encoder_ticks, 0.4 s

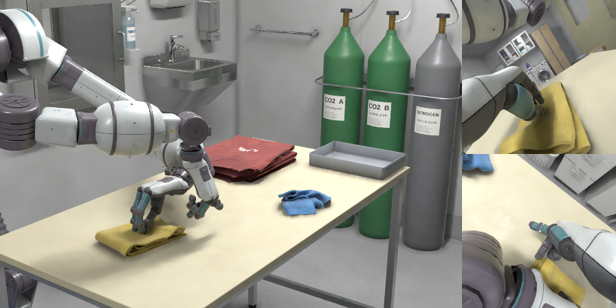R joints 100 -2 -87 54 75 -84 56, 770 203 70, -57 0 -82, 82 0 -57, 0, tips 81 107 104, 24 68 156, 8 54 93. L joints 65 41 -51 83 123 -63 -81, 694 91 39, -2 -53 -85, 3 85 -53, 4, tips 22 -46 154, 30 -70 154, 6 -71 155. Torso joints 472. Base. Camera 1885 -1125 764, -56 77 -29, 81 59 0
3188,2031,1061,2667,2899,1097,2688,0,81,107,104,24,68,156,8,54,93,2784,2512,1471,2995,3442,1332,1122,4,22,-46,154,30,-70,154,6,-71,155,472,0,0,2048

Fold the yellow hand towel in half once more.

3194,2042,1063,2686,2896,1088,2700,0,37,53,98,22,69,155,8,54,93,2784,2512,1471,2995,3442,1332,1122,6,22,-44,154,30,-70,154,6,-70,155,472,0,0,2048
